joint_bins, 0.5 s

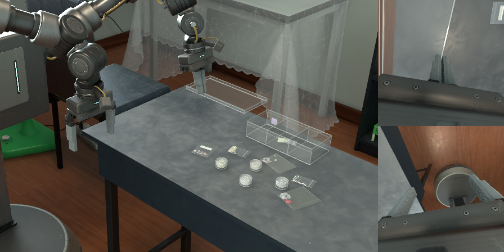R joints 139 -15 -122 90 -41 47 -157, 449 84 109, 0 0 -100, 0 -100 0, 110. L joints -9 116 15 115 -69 16 127, 432 527 90, 27 0 -96, 0 -100 0, 2. Torso joints 455. Camera 1464 -699 857, -58 66 -49, 74 67 3

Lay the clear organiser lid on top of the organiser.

128 128 128 128 128 128 128 255 119 134 133 122 133 131 128 0 128
